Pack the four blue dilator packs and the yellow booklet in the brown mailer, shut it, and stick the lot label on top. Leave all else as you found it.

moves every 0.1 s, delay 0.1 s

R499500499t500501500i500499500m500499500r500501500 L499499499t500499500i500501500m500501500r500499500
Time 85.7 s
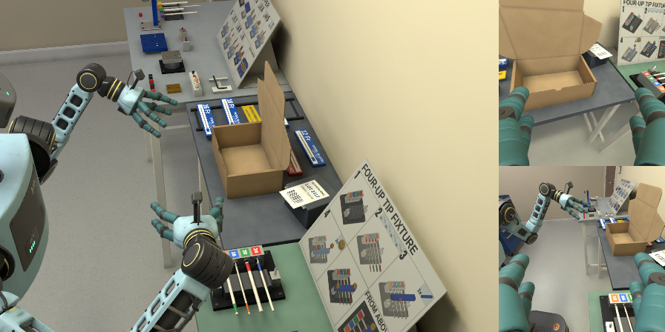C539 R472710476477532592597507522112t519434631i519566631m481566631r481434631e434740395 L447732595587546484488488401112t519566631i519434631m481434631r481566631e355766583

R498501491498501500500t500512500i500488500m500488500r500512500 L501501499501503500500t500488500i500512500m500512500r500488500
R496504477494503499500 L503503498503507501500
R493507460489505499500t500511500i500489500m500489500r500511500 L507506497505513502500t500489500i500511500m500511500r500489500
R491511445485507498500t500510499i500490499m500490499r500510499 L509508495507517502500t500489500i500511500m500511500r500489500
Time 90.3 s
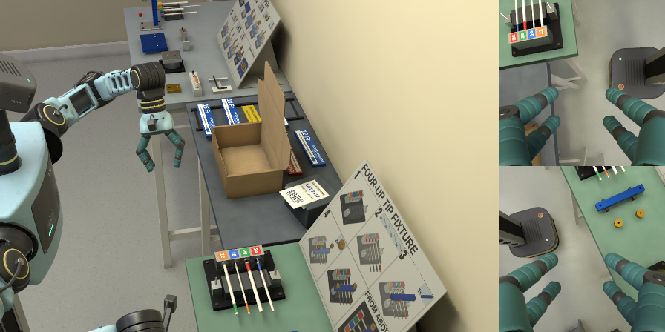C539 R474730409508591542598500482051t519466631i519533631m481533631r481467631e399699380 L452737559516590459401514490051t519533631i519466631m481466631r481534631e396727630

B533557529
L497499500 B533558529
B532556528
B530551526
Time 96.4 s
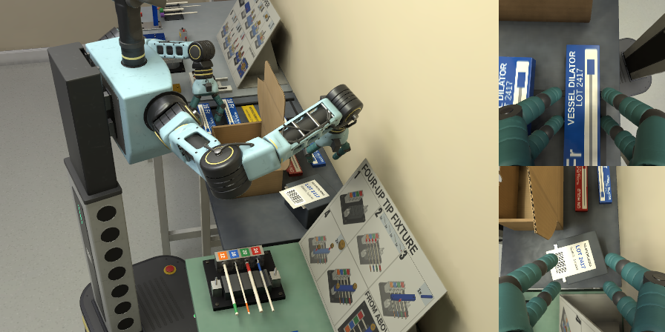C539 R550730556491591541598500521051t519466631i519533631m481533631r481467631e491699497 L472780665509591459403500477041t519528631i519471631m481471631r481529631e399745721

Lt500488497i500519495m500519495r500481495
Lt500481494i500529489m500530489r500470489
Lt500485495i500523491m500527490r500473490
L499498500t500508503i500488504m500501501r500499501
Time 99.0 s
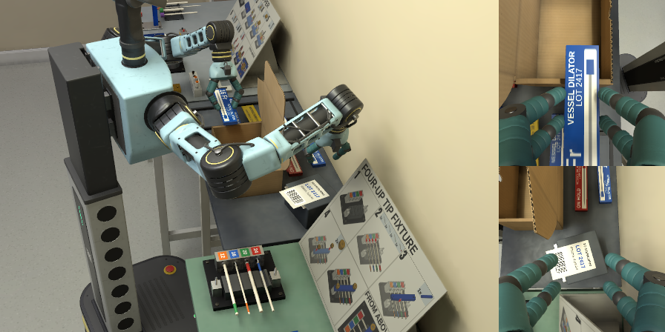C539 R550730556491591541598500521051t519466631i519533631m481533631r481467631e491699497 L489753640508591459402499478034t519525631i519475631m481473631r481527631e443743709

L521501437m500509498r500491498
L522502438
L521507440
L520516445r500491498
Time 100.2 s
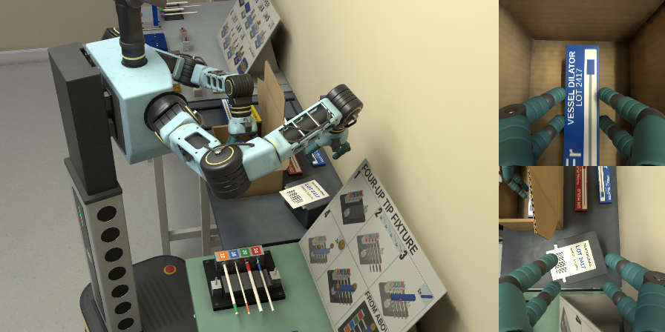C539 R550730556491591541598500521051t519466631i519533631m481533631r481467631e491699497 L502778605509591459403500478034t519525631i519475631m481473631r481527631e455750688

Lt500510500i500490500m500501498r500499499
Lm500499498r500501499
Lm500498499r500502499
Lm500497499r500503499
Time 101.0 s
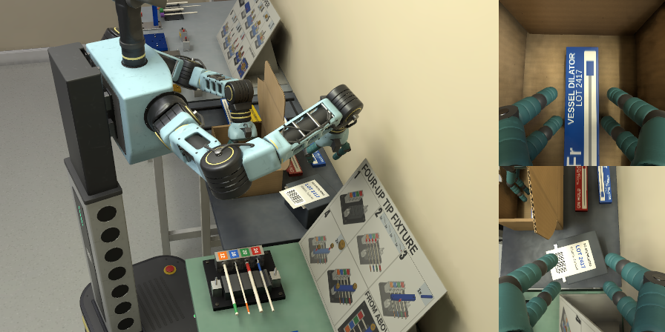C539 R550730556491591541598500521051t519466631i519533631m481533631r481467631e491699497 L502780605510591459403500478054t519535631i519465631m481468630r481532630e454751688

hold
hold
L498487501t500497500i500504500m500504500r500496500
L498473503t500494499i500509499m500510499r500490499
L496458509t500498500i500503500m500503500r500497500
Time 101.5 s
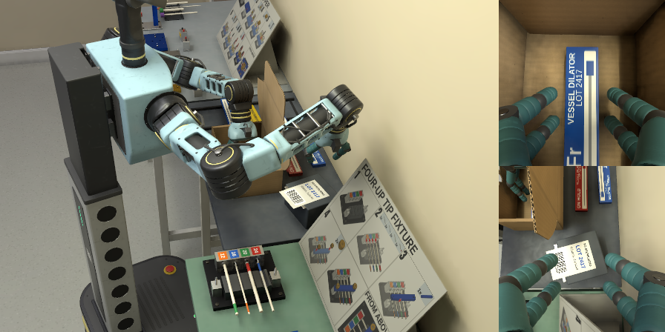C539 R550730556491591541598500521051t519466631i519533631m481533631r481467631e491699497 L502779605510591459403500478051t519534631i519467631m481467631r481534631e455750688

L495450516t500501500i500498500m500498500r500502500
L492450528
L489455539
L487466550
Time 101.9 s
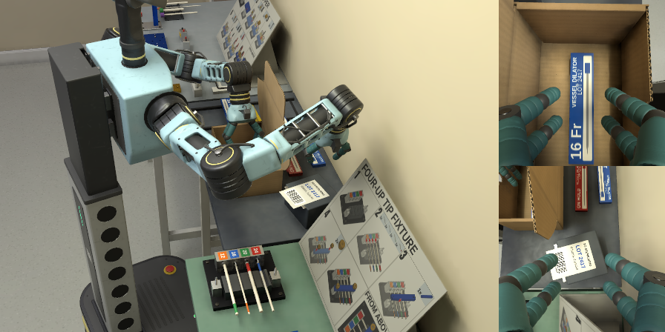C539 R550730556491591542598500521051t519466631i519533631m481533631r481467631e491699497 L501763611510591459403500477050t519533631i519467631m481468631r481533631e456745693

L485477557
L484486562
L484493563
L484499563
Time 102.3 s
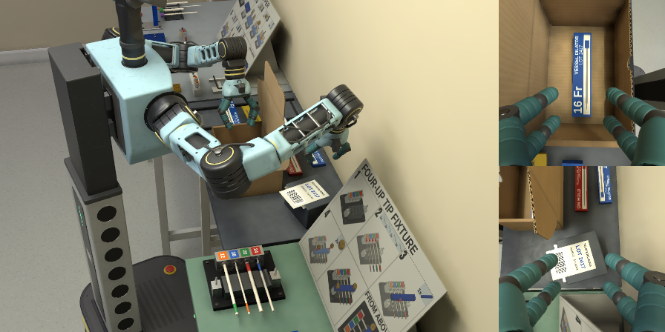C539 R550730556491591542598500521051t519466631i519533631m481533631r481467631e491699497 L497755630510590458403501477051t519534631i519466631m481467631r481534631e446743705

L484504563501501501500
L486510563
L489514563
L493516562
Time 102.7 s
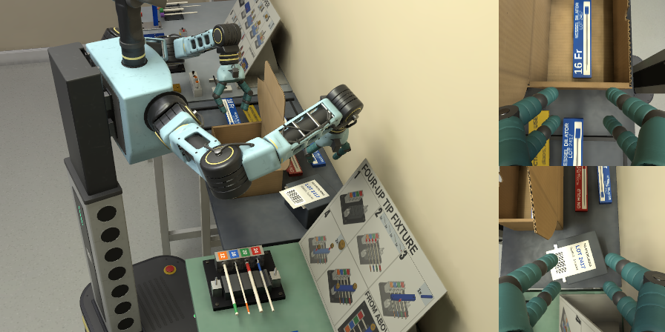C539 R550730556491591542598500521051t519466631i519533631m481533631r481467631e491699497 L492756650510590458402501478051t519534631i519466631m481467631r481534631e432744715

L496515559
L498512550500501500500
L499509539
L499506524
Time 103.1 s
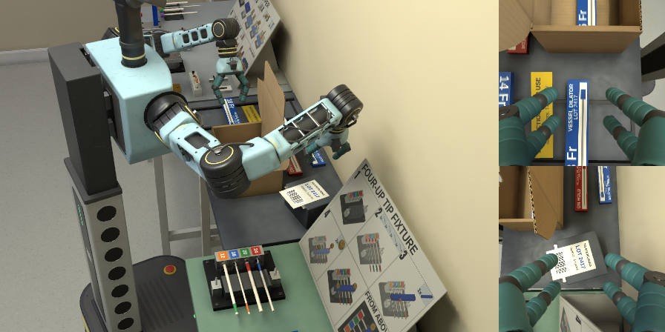C539 R550730556491591542598500521051t519466631i519533631m481533631r481467631e491699497 L491761669509590458402500479051t519534631i519466631m481467631r481534631e421743720

hold
hold
L499499500501500500500
L499499500
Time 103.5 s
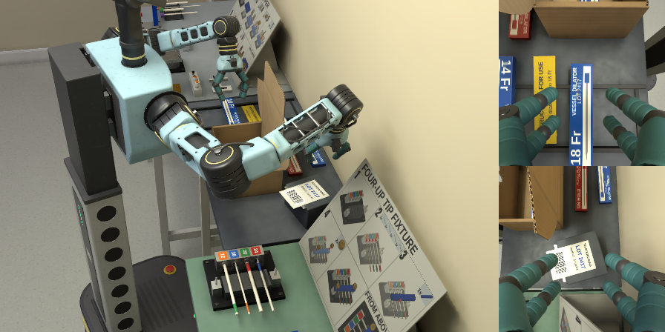C539 R550730556491591541598500521051t519466631i519533631m481533631r481467631e491699497 L491762673509590458402500479051t519534631i519466631m481467631r481534631e420742720

hold
L499507501
L499519502
L499531503
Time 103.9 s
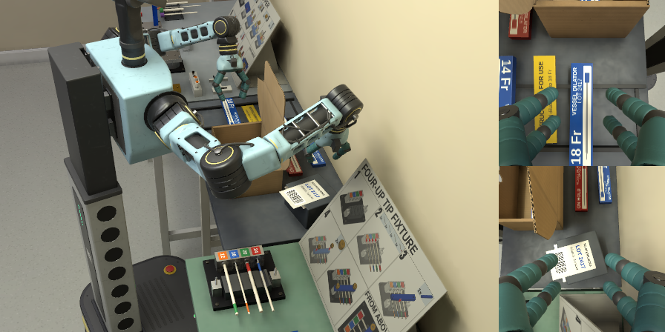C539 R550730556491591541598500521051t519466631i519533631m481533631r481467631e491699497 L492763673509591459402500479051t519534631i519466631m481467631r481534631e420743720

L499537503
L498537502
L499532501501500500500
L499523500
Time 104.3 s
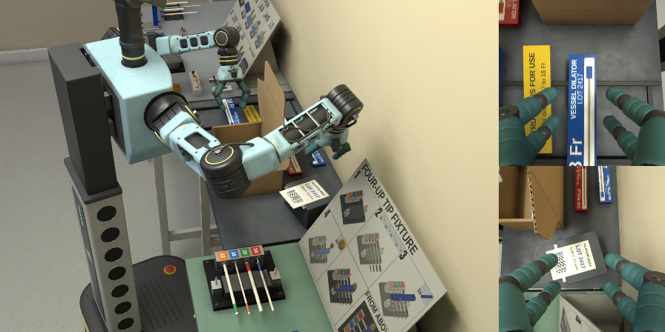C539 R550730556491591541598500521051t519466631i519533631m481533631r481467631e491699497 L492775674509591458402500479051t519534631i519466631m481467631r481534631e416746719

hold
hold
L498501500500500500500
L498500501t500495500i500505500m500505500r500495500
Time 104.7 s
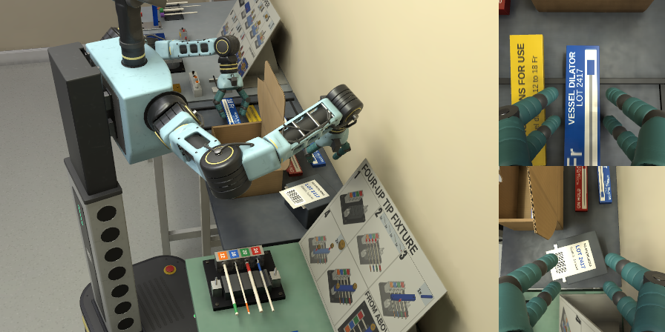C539 R550730556491591541598500521051t519466631i519533631m481533631r481467631e491699497 L492779674509591459402500479051t519534631i519466631m481467631r481534631e416747719

hold
Lt500495500i500505500r500495500
L499499500t500495500i500505500m500505500r500495500
Lt500496499i500505499m500505499r500494499
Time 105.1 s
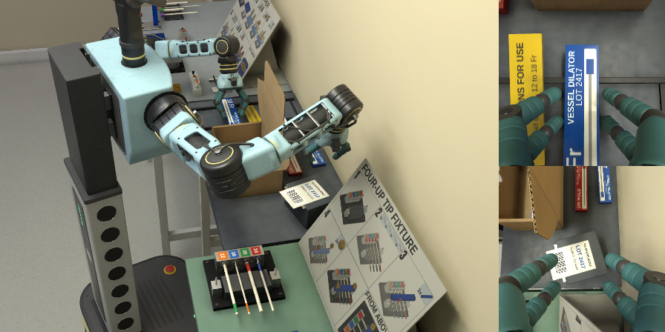C539 R550730556491591541598500521051t519466631i519533631m481533631r481467631e491699497 L491780674508591459402500479042t519529631i519471631m481471631r481529631e416747719

Lt500489497i500518495m500518495r500482495
Lt500483494i500527490m500528490r500472490
Li500523492m500526491r500474491
L499494500t500507503i500489504m500501501r500499501e501495503
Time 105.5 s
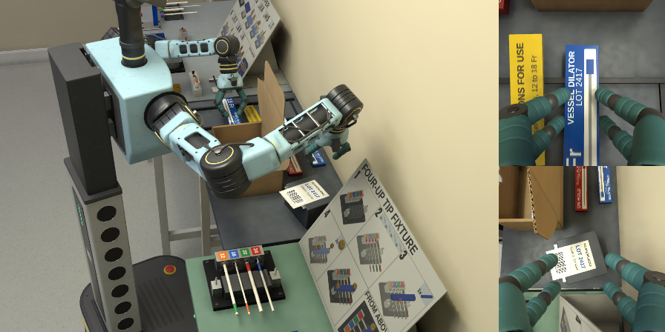C539 R550730556491591541598500521051t519466631i519533631m481533631r481467631e491699497 L492779674508591459402500479009t519515627i519490626m481474630r481526631e416747719

L499484500t500513505i500481507
L499473500
L499465500
L499463500m500503500r500497499
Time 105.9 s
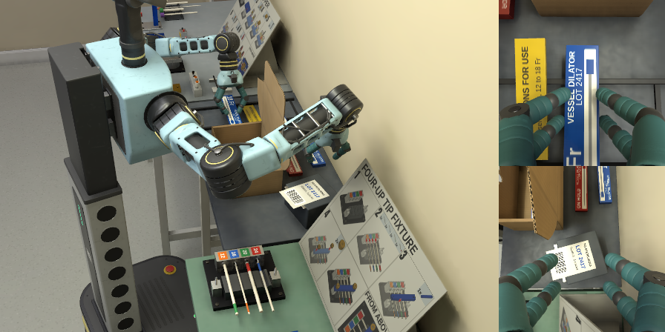C539 R550730556491591541598500521051t519466631i519533631m481533631r481467631e491699497 L492774674509591459402500479032t519525631i519477631m481472632r481528632e417744720

L499467500r500496499
L499477500m500504499
L499487500r500496499
Lm500505499r500495499
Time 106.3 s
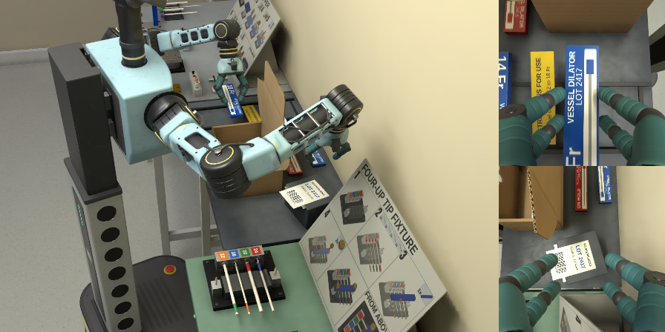C539 R550730556491591541598500521051t519466631i519533631m481533631r481467631e491699497 L492764674509591459402500479034t519525631i519475631m481472632r481527632e420742721

hold
Lm500505499
Lm500506499r500494499
L498499499
L498492490r500494498
L497484478m500507498
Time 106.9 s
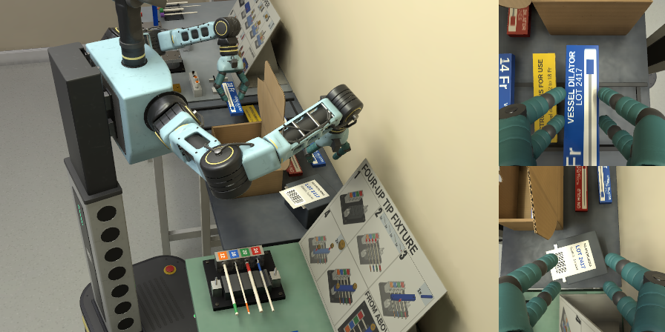C539 R550730556491591541598500521051t519466631i519533631m481533631r481467631e491699497 L492763674508591459402500479034t519525631i519475631m481473632r481527632e421742721

L498475463r500493498
L499471453500499499500
L502475445m500507498
L505482441
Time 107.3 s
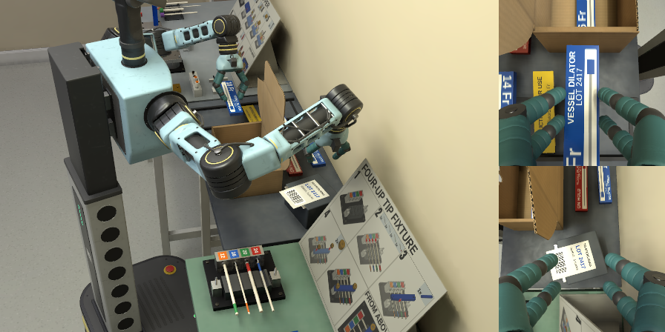C539 R550730556491591541598500521051t519466631i519533631m481533631r481467631e491699497 L492755662509591460402500479034t519525631i519475631m481473631r481527631e430741718

L508490438r500492499
L510495437m500508499
L511498436499500500500
L512500436r500491498
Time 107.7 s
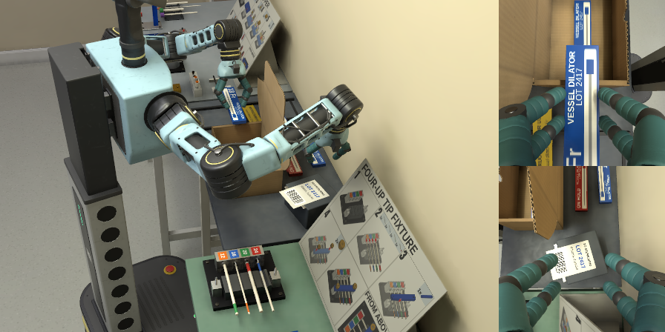C539 R551730556491591541598500521051t519466631i519533631m481533631r481467631e491699497 L495752641509591460402500478034t519525631i519475631m481473631r481527631e445741708

L512501436
L512503437m500509498
L512507438499499499500r500491498
L512514443
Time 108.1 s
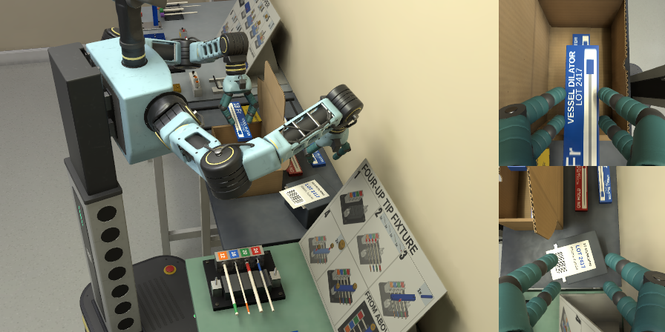C539 R550730556491591541598500521051t519466631i519533631m481533631r481467631e491699497 L499753620508591460402499479034t519525631i519475631m481473631r481527631e457739695

L509530458m500510498r500490498
L505545475499499499500
L502550490m500510497
L500547497
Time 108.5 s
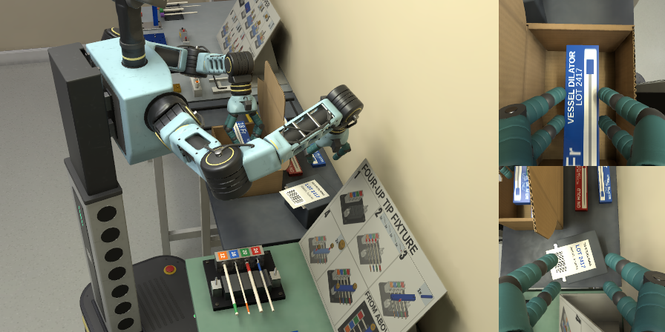C539 R551730556491591541598500521051t519466631i519533631m481533631r481467631e491699497 L502763606509591460403499477034t519525631i519475631m481473631r481527631e459744688

L499538500m500511497
L499529500r500489498
L499517500
L499508501t500506500i500494500m500505498r500495498
